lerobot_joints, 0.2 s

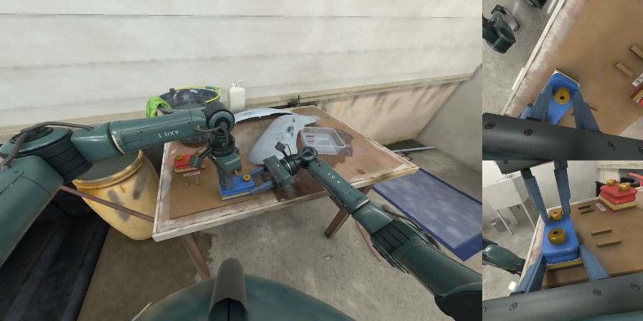R joints 41 27 -37 76 -68 83 -79, 477 -57 30, -23 92 -32, 97 24 0, 55. L joints 88 18 -87 91 -92 92 -164, 458 25 68, 0 -1 -100, 84 55 -1, 34. Torso joints 249. Base. Camera 114 -5 437, 77 -4 -64, -5 -100 0
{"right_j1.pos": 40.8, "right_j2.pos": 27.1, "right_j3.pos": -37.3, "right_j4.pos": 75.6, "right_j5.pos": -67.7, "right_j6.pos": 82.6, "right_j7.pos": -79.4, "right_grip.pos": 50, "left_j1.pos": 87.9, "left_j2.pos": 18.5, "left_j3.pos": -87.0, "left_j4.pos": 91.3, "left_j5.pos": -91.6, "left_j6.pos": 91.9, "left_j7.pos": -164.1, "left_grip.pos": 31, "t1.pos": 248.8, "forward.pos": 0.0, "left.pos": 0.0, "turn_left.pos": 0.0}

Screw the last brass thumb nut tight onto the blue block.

{"right_j1.pos": 40.9, "right_j2.pos": 27.1, "right_j3.pos": -37.3, "right_j4.pos": 75.6, "right_j5.pos": -67.8, "right_j6.pos": 82.7, "right_j7.pos": -79.4, "right_grip.pos": 36, "left_j1.pos": 87.6, "left_j2.pos": 18.5, "left_j3.pos": -86.6, "left_j4.pos": 91.3, "left_j5.pos": -91.7, "left_j6.pos": 92.1, "left_j7.pos": -138.5, "left_grip.pos": 31, "t1.pos": 248.8, "forward.pos": -0.2, "left.pos": 0.0, "turn_left.pos": 0.0}
